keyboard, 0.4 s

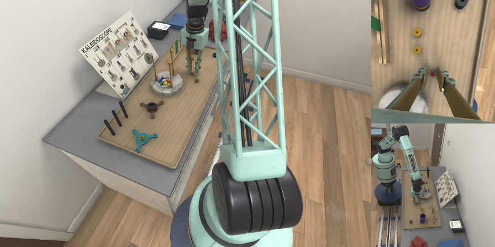R 45 682 874, 0 100 0, 89 0 -46, 29. Base. Camera 718, 0 82 58, 100 0 0

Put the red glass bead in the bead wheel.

> x19
